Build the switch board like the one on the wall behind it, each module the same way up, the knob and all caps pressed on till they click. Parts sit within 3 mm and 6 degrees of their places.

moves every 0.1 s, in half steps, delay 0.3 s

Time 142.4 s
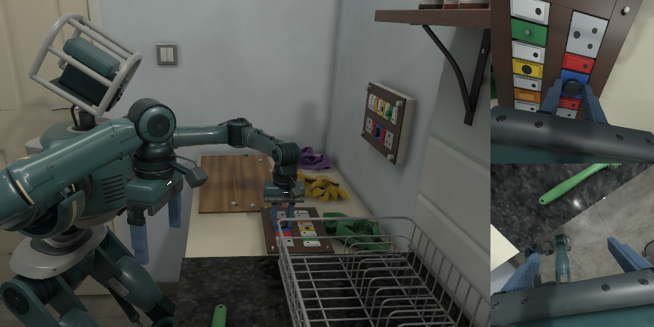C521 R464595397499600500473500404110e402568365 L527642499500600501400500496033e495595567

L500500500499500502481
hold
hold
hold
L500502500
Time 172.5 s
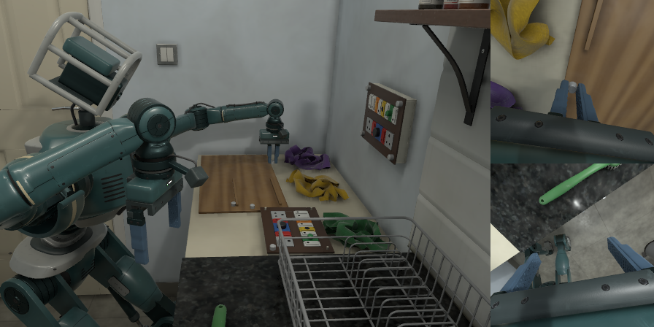C521 R463595397499600500473500404110e402568365 L528637613500600500400500492015e454595616

L539500367500502500500
L541502368
L540502370498502499500
L540502370498504499500e565496428
L540502370e562492421
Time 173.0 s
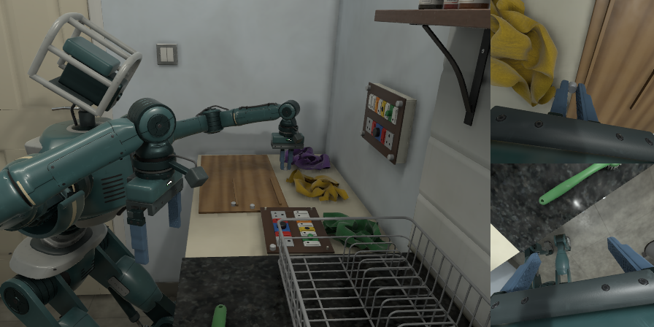C521 R464595397499600500473500404110e402568365 L538632580500600501400500493015e470596606

L539500372
L537500379500502500500
L529504400
L522510425
L514514458
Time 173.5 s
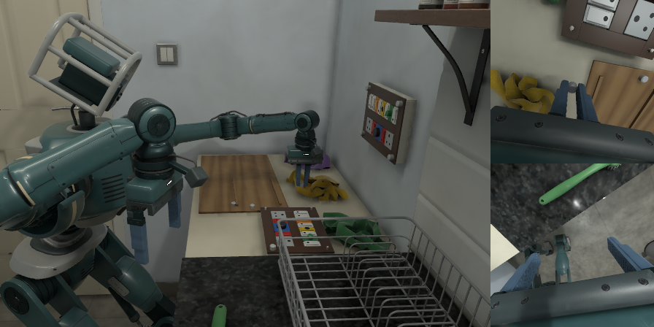C521 R463595397499600500473500404110e402568365 L548632545500600500400500495015e487595585

L506516483
L501510496
hold
hold
L500500500
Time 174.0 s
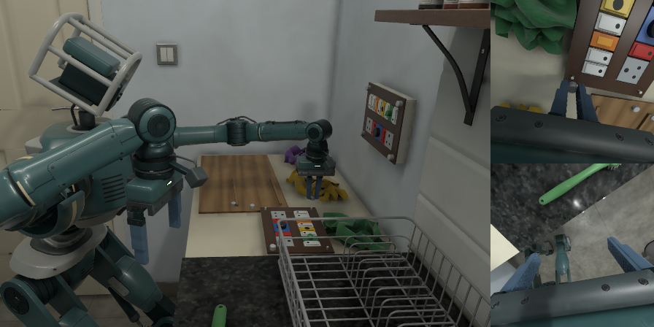C521 R464595397499600500473500404110e402568365 L553635528500600500400500496015e493596571

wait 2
L500510500
L500520500
L500532500
L500536500
L500530500
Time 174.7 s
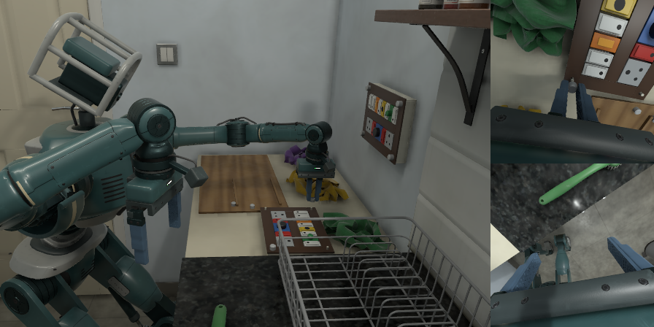C521 R463595397499600500473500404110e402568365 L553637528500600500400500496015e493596571

L499520502
hold
L500514500
hold
hold
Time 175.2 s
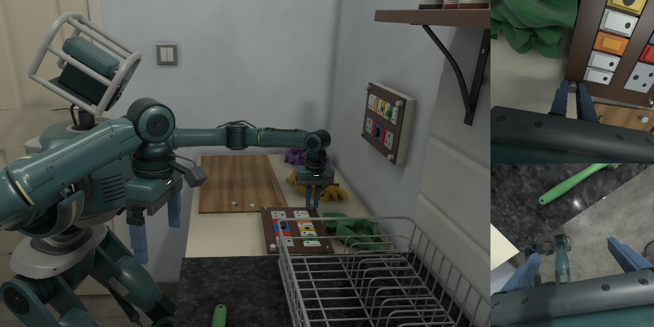C521 R463595397499600500473500404110e402568365 L553643528500600500400500496015e493599572

L500504500500500500510
L500504500500500500506
hold
hold
L500492500
L500480500
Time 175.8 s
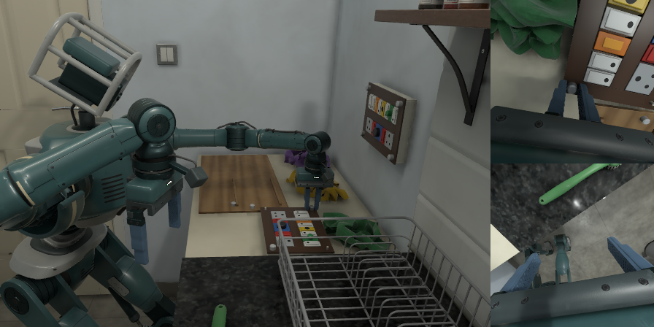C521 R463595397499600500473500404110e402568365 L553644528500600500400500496021e493600572

L500478500
L500486500
hold
hold
L500500500500500500486
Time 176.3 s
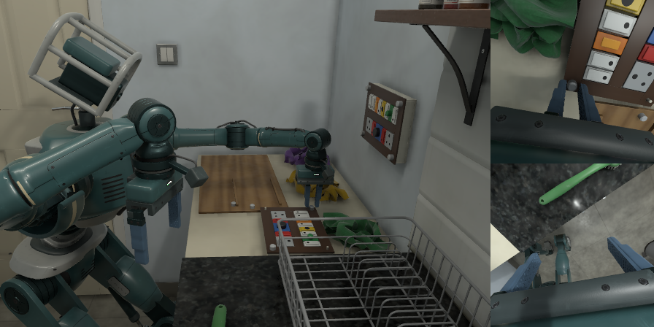C521 R463595397499600500473500404110e402568365 L553641528500600500400500496021e493599572

hold
hold
hold
hold
L500508500
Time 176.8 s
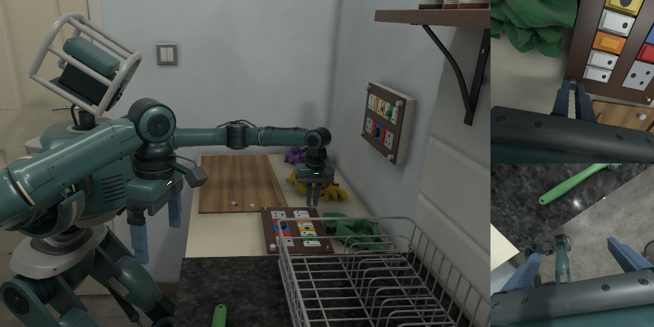C521 R464595397499600500473500404110e402568365 L553640528500600500400500496007e493598572

L500518500
L500522500
L500526500
L499532502
L499536502
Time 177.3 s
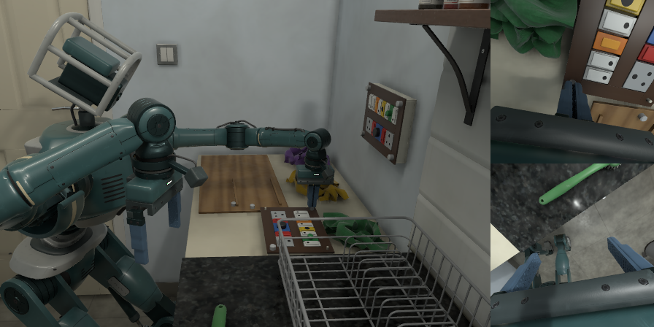C521 R463595397499600500473500404110e402568365 L553641528500600500400500496003e493599572

L499538502
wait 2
L499526502e503500499
L499512502
L495490502501498503500
L486468503499490502525
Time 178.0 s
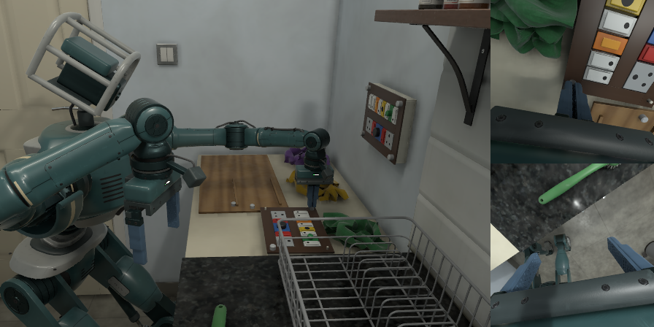C521 R463595397500600500473500404110e402568365 L553641528501600499400501496003e493599572

L460458509500470500500
L430466516501448498500
L400484527500426500500
L379494532500412500500e446508593
L368500534499404502500e438502592
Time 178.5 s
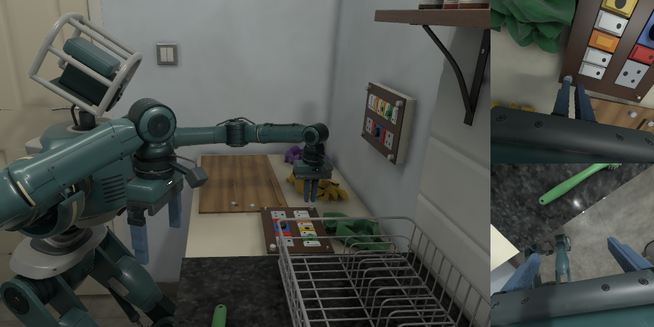C521 R464595397499600500473500404110e402568365 L549636529500600500401500486015e492597575

L366500533499402502500
L367500531499402502500
L371500531499404502500
L387506528499418502500
L408514523501432503500
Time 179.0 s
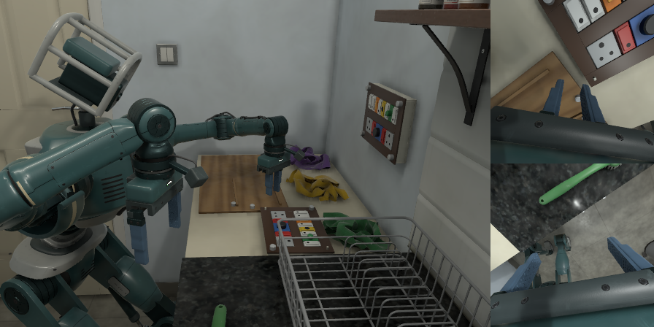C521 R463595397499600500473500404110e402568365 L519634537501600500438500421028e478598598

L435524514501452503500
L458530510499468502500
L478530507499484502500
L492522504
L498512499
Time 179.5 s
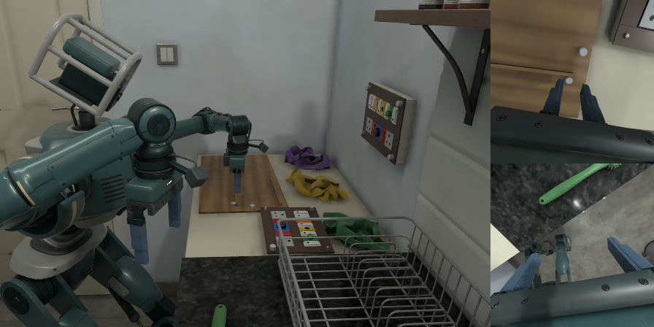C521 R463595397499600500473500404110e402568365 L493637544501600500501500400028e462597611

hold
hold
hold
hold
L500510500
L500520500
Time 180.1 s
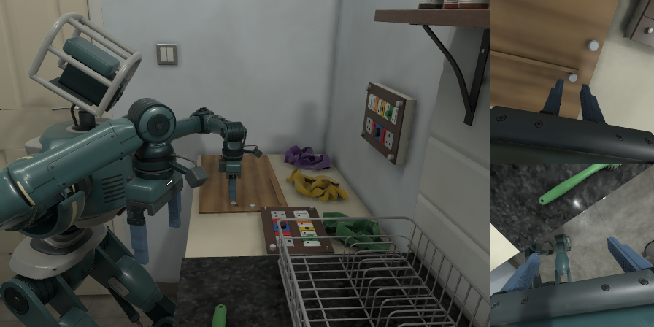C521 R464595397499600500473500404110e402568365 L490642545500600500508500400028e460598613

L500530500
L500536500
L499530502
L499520502500500500472
L500510500
hold
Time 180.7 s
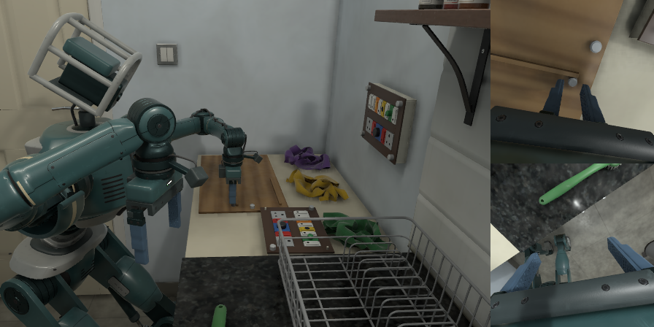C521 R463595397499600500473500404110e402568365 L490647545500600500508500400028e459599613

hold
hold
hold
hold
L500488500
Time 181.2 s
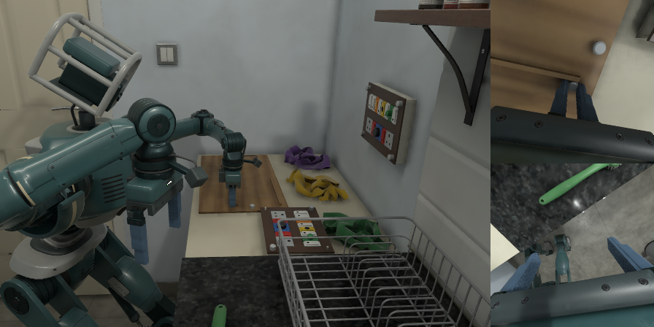C521 R463595397499600500473500404110e402568365 L490650545500600500508500400015e459599613

L501474498
L506450496
L514434490
L540432474500502500500e547488471
L563444457500504500500
L586468442500506500500
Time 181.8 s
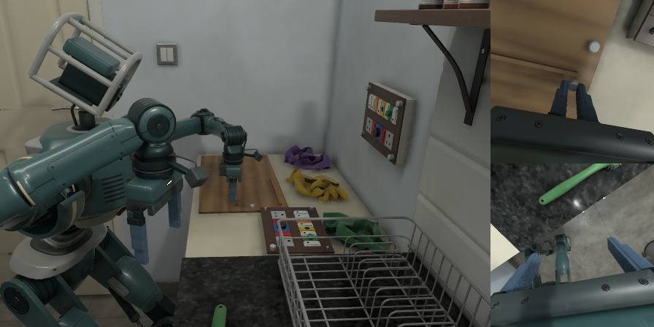C521 R463595397499600500473500404110e402568365 L490643544500600500509500400015e460599613

L591490438500506500500
L580504445
L562510459501502498500
L536516477
L516518491499502497500
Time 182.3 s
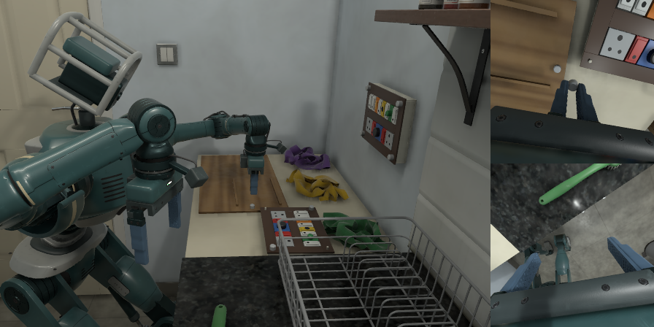C521 R464595397499600500473500404110e402568364 L509633531499600500504500400015e477598599

hold
hold
hold
hold
hold
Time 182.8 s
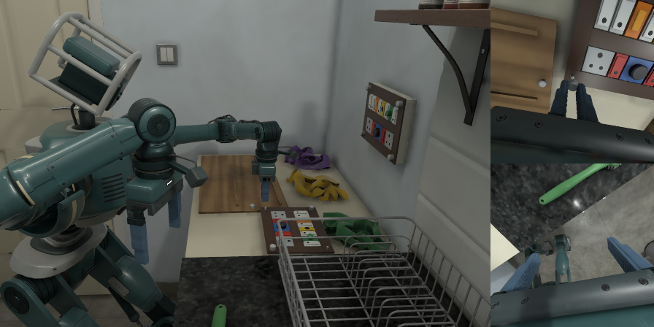C521 R463595397499600500473500404110e402568364 L516636527500600500503500400015e482600592

L500510500
L500520500
L499532502
L497536501
L498530499
L500520500
hold
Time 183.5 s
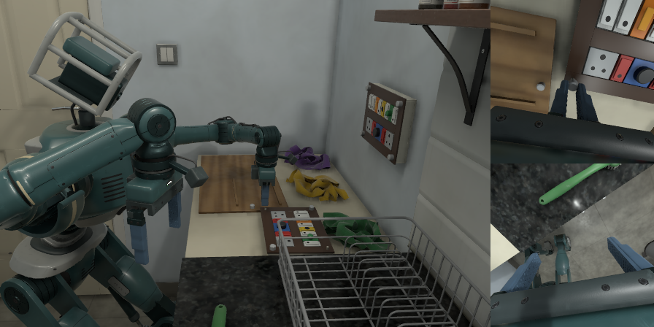C521 R463595397499600500473500404110e402568364 L515640527500600500503500400015e482601593

hold
hold
L500506500502500501510
L500506500502500501506
L500504500
hold
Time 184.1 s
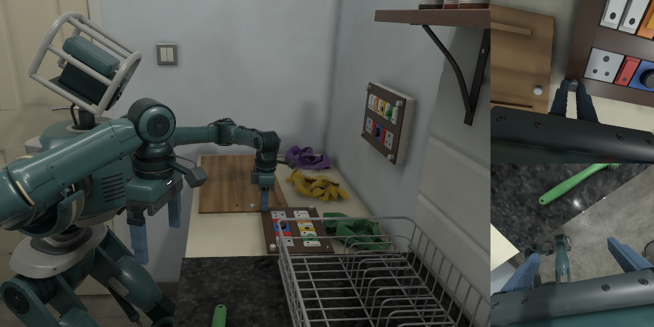C521 R463595397499600500473500404110e402568364 L515643527500600500503500400015e481603593

L503490499
L506478500e502488501
L506476500e502486501
L504486500e503490499
hold
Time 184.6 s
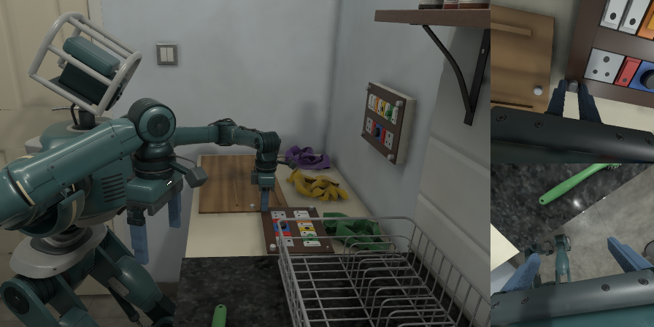C521 R464595397499600500473500404110e402568364 L516643527500600500503500400021e481603593

L500500500
hold
L500500500500500500486
L500500500
hold
hold
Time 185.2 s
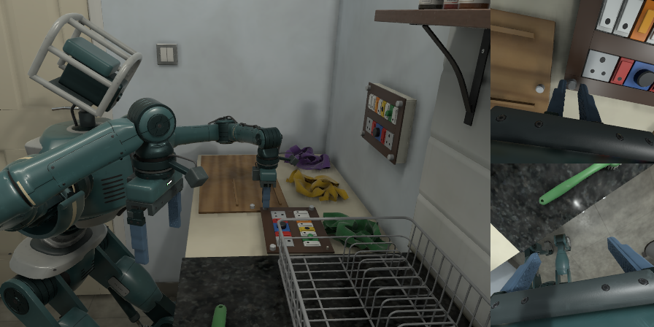C521 R464595397499600500473500404110e402568365 L516640527500600500503500400021e482600592

hold
hold
L500504500
L500512500
L500520500
L500524500
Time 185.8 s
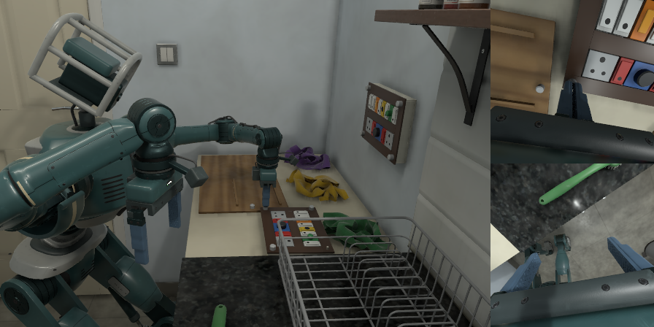C521 R464595397499600500473500404110e402568365 L516640527500600500503500400003e482600592

L499530502
L499536502
L499536502
L499536502
hold
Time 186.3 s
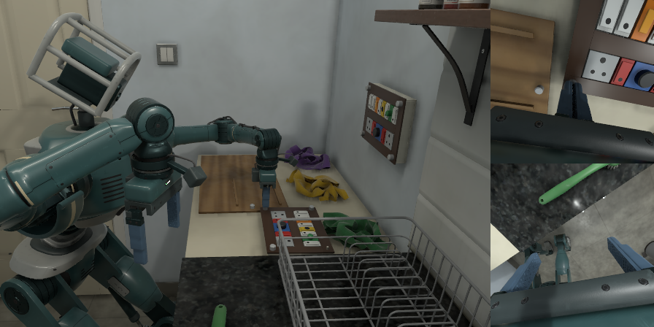C521 R463595397499600500473500404110e402568365 L516641527501600500503500400003e482601593

hold
L499528502
L499516502
L500494500
L500470500499500502500
L500450500
L500450500
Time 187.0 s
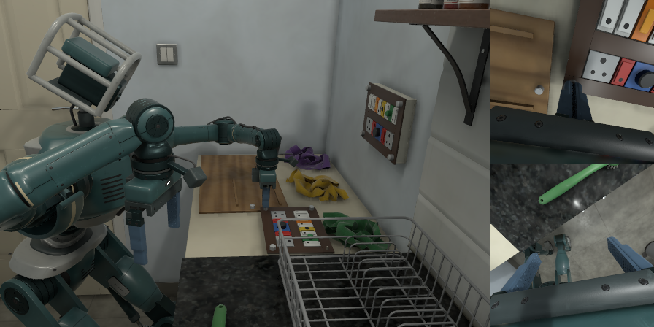C521 R463595397499600500473500404110e402569365 L516642527501600500503500400003e482601593

L500464500
L500480500
hold
hold
hold
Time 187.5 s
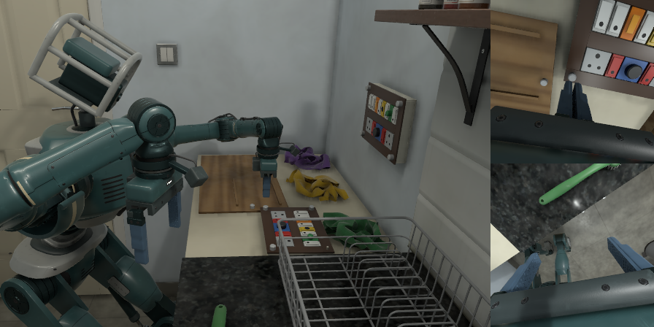C521 R464595397499600500473500404110e402568365 L516632527500600500503500400003e483598592

B501498500
B503492500
L501500498 B506484499
B508476499
B510471499
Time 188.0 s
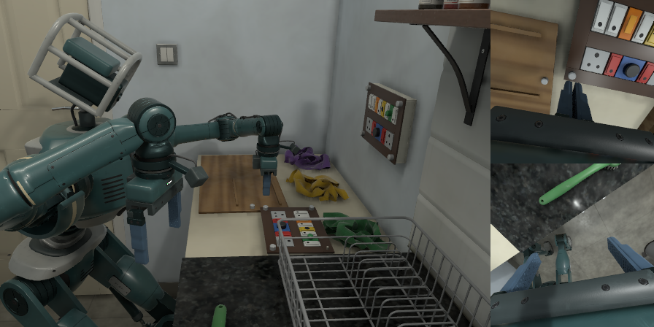C521 R464595396499600500473500404110e402568364 L516631527500600500503500400003e483598591

B511469499
B510470499
B509475499
B506482499
B504490499
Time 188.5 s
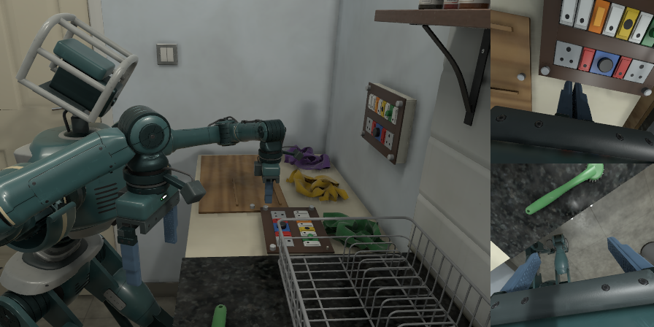C521 R464595382499600500472500404110e403568351 L518631512500600500503500400003e484598578

hold
hold
hold
hold
hold
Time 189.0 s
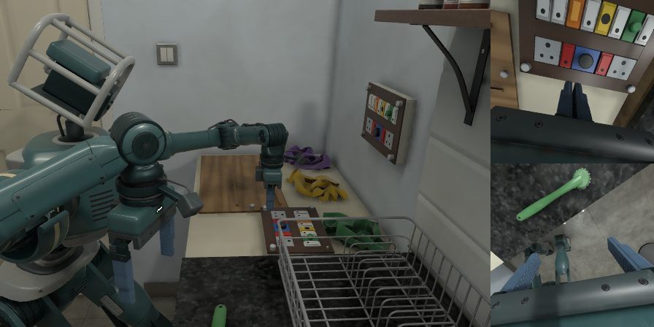C521 R464595374499600500472500404110e403568342 L518631504500600500502500400003e485598568

L496502511500500500525
L492502527500498500500
L482504553
L476506576500496500500
L467508601500496500500
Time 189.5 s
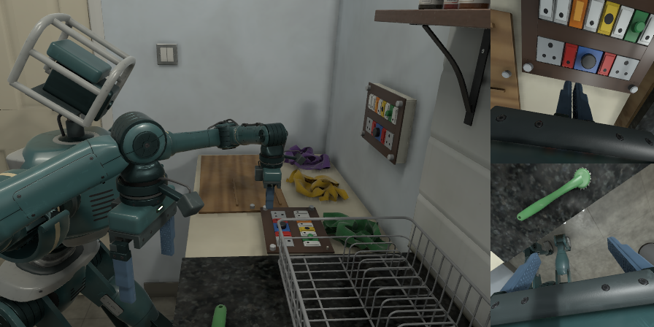C521 R464595374499600500472500404110e403568343 L517631506500600500503500400009e485598570

L464510615500494500500
L466514607
L472522586501496503500
L479530561
L485534539502498501500
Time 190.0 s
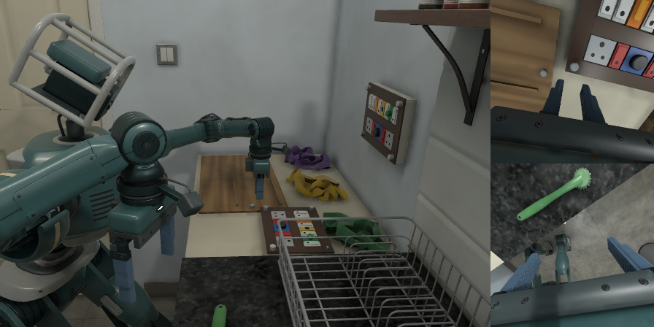C521 R464595374499600500472500404110e403568343 L510633529501600500507499400028e468597586

L493530519
L498522506
L500512500
L500504500
hold
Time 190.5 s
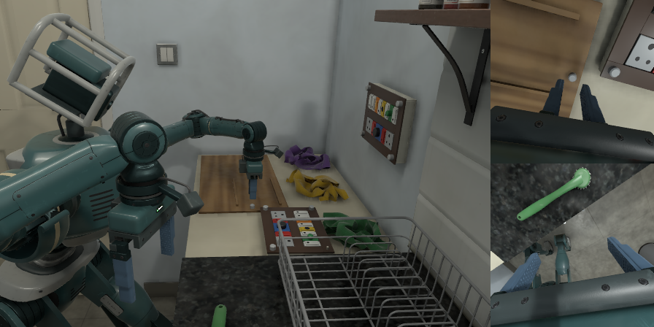C521 R464595374499600500472500404110e403568343 L506641541500600500508500400028e454596595

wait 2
L502508501
L502518501
L502530501
L500536500
L500530500
L500520500500500500472
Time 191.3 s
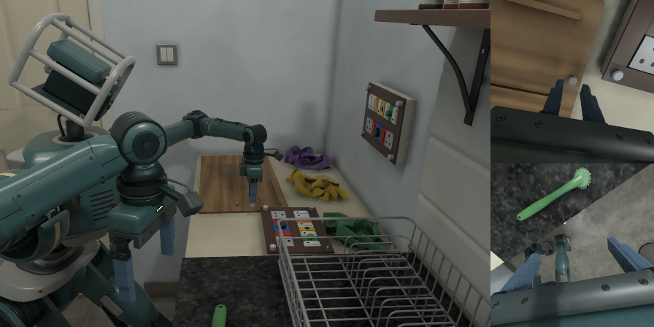C521 R464595374499600500472500404110e403568343 L507643541500600500508500400028e454596595

L500510500
hold
hold
L500488500
L501472498
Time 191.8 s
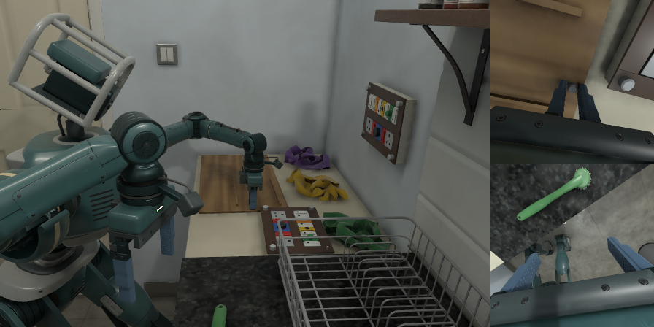C521 R464595374499600500472500404110e403568343 L507650541500600500508500400016e454597595

L508448490
L518430475
L540434444e572502461
L561448416500502500500
L575470396
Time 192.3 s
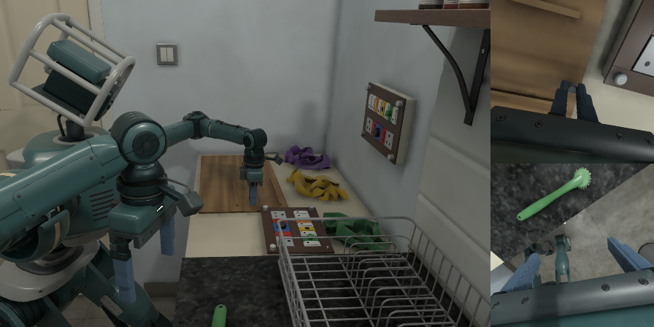C521 R464595374499600500472500404110e403568343 L507644540500600500508500400015e455597594

L581488387500502500500
L582498383500502500500
L582500383499502497500
L584502384499502497500e567492384
L583502386499502497500e556486378
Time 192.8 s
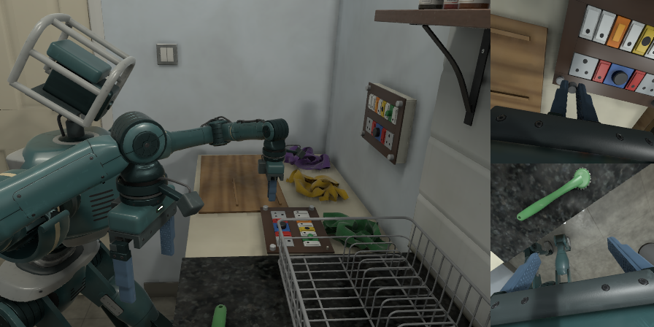C521 R464595374499600500472500404110e403568343 L523632519499600501507501400015e479598576

L583502388499504497500e547482368
L579504393e536482364
L567506412501502498500
L551510432
L532516461
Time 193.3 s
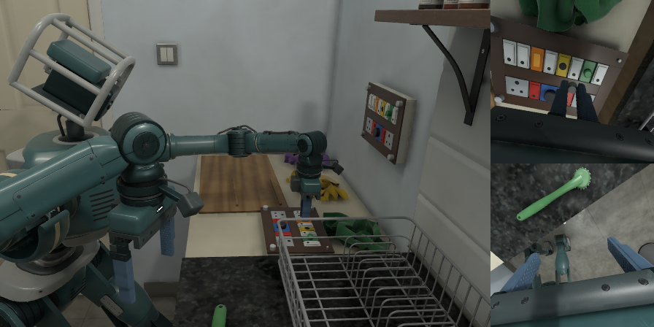C521 R464595374499600500472500404110e403569343 L544632488499600500505500400015e497596544

L516518485
L506514500
hold
hold
L500500500
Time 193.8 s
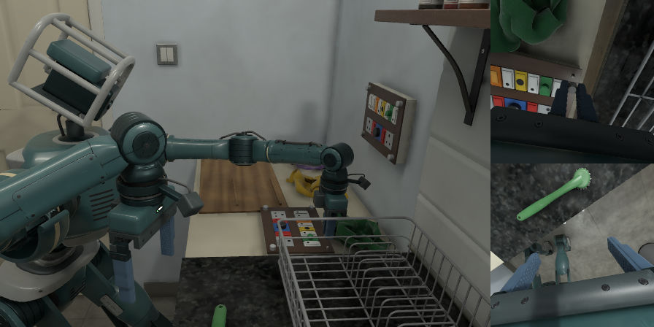C521 R464595374499600500472500404110e403568343 L555635472500600501504501400015e499594521

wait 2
L502510501
L503520499
L503532499
L503536499
L502530501
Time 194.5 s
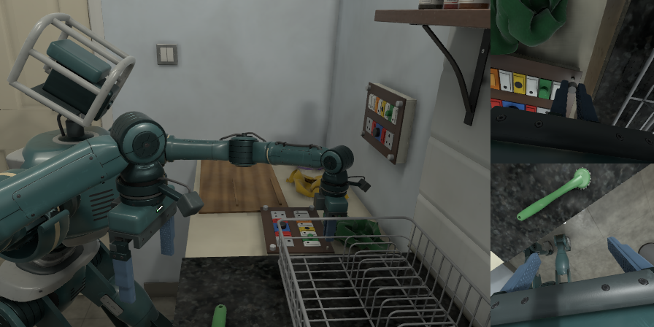C521 R464595374499600500472500404110e403568343 L555637473500600500504500400015e499594521

L502520501
L500514500
hold
hold
L500506500500500500510
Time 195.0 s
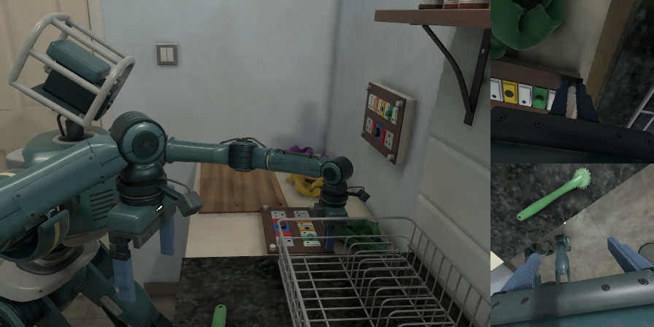C521 R464595374499600500472500404110e403568343 L556643472500600500504500400015e499598521

L500506500500500500506
hold
hold
L500490500
L502478501
L500476500
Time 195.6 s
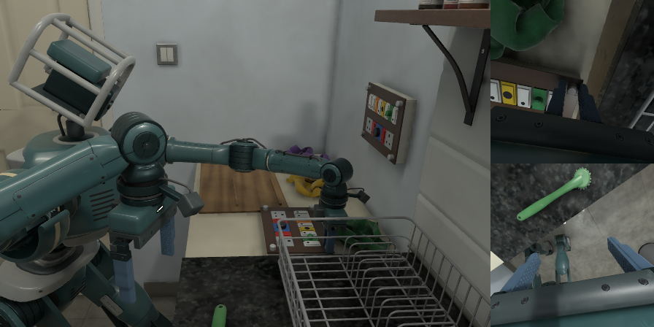C521 R464595374499600500472500404110e403568343 L556644472500600500504500400021e499598521

L500486500
L500494500
hold
hold
L500500500500500500486
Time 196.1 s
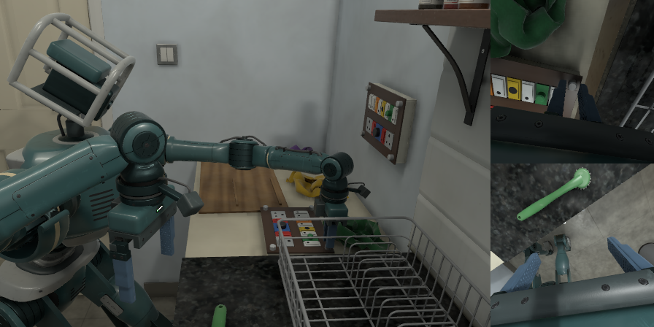C521 R464595374499600500472500404110e403568343 L556640472500600500504500400021e499597521

hold
hold
hold
L500502500
L500510500
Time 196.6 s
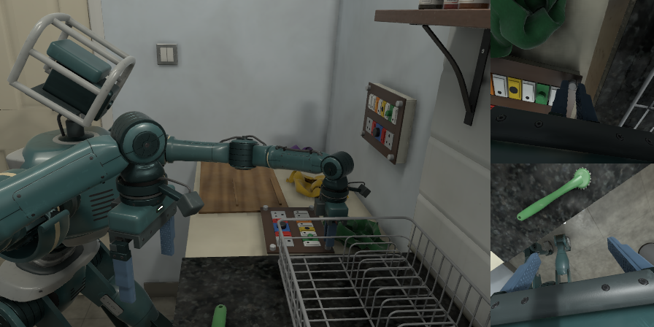C521 R464595374499600500472500404110e403568343 L556640472500600500504500400010e499596521

L500518500
L500522500
L500526500
L500532500
L500538500
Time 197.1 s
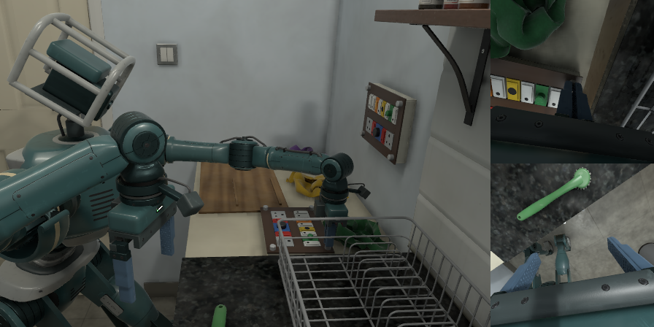C521 R464595374499600500472500404110e403568343 L556641472500600500504500400004e499597521

hold
hold
hold
L500516500
L500498500
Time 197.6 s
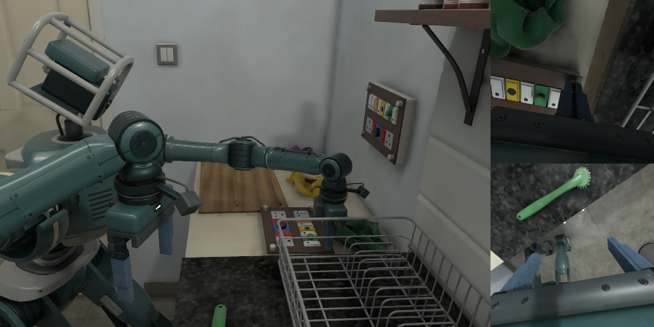C521 R464595374500600500472500404110e403568343 L556641472501600500504499400004e499597521

L500494500
L500494500500500500519
hold
hold
hold
hold
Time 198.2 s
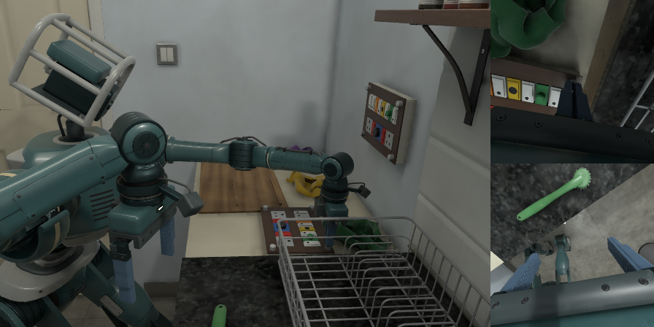C521 R464595374499600500472500404110e403568343 L556640472500600500504500400004e499597521

hold
hold
hold
L500502500
L500512500
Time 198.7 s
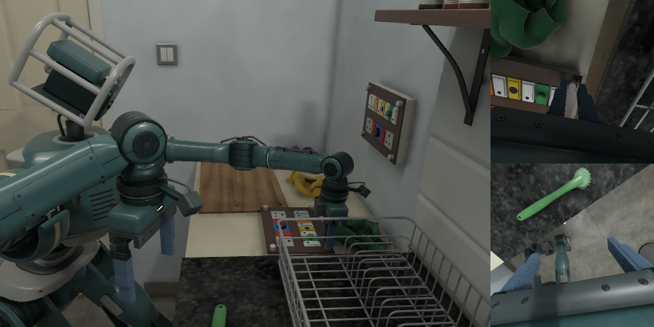C521 R464595374499600500472500404110e403568343 L556640472500600500504500400022e499597521

L500520500
L500516500
hold
hold
L500500500500500500478
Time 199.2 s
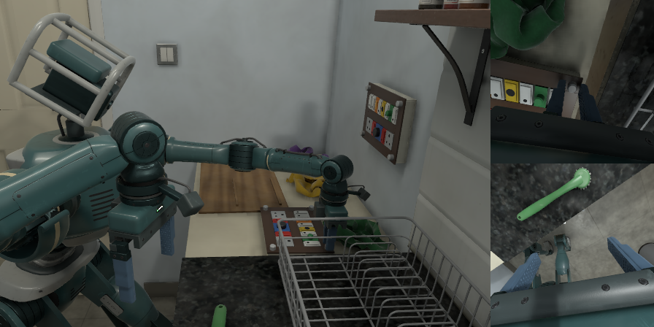C521 R464595374499600500472500404110e403568343 L556643472500600500504500400023e499598521

hold
hold
hold
hold
hold
L500498500
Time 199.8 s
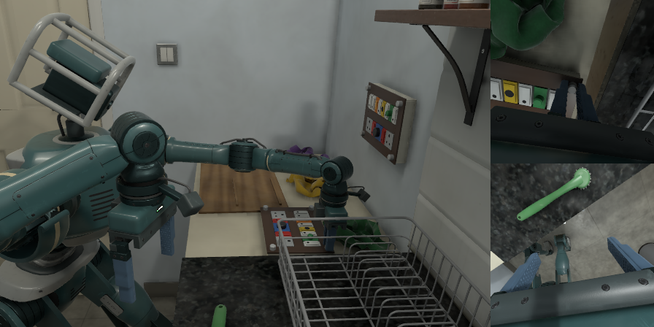C521 R464595374499600500472500404110e403568343 L556643472500600500504500400015e499598521

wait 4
L500498500500500500510
L500498500500500500507
hold
L500500500
L500494500
L500482500
L499462502e501474503
